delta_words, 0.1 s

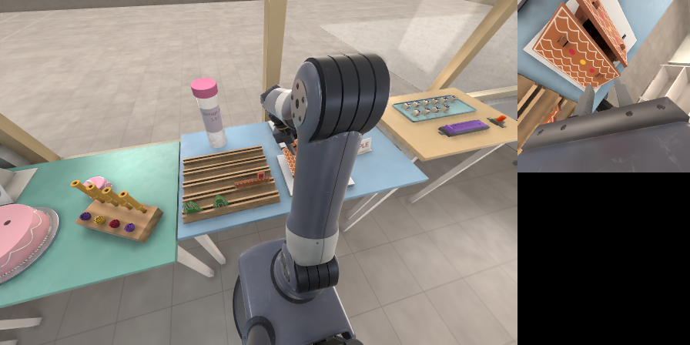R 158 482 471, 50 86 -12, 83 -51 -22, 38. Base. Head -14 53. Camera 668, 0 80 60, 100 0 0

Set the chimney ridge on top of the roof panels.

R left 21 down 1 near 7 tipaway 1 cw 9 tipleft 4 B500500500
